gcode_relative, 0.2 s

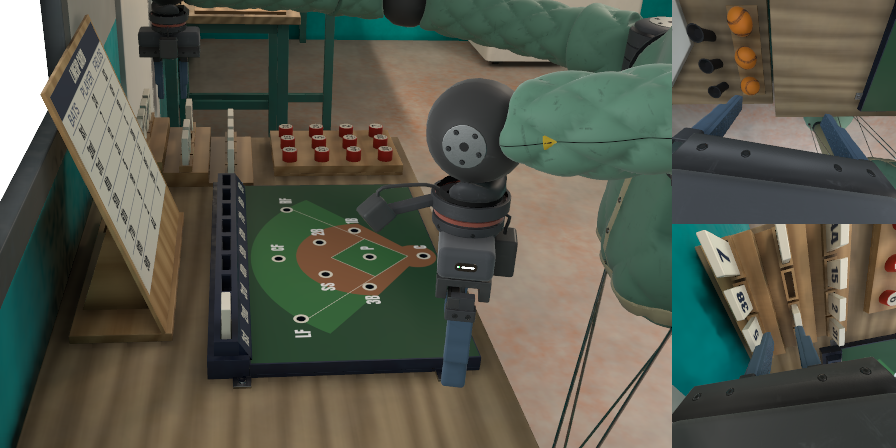R 961 -277 975, -1 0 -100, -97 -24 1, 31. L 420 592 1062, 0 0 -100, 0 -100 0, 110. Base. Camera 457 1313 1538, 10 -89 -45, -99 -13 4

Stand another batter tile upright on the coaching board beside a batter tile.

T1 G91 G1 X31.5 Y-34.6 Z-0.5
T2 G91 G1 X0.1 Y0.3 Z-0.2
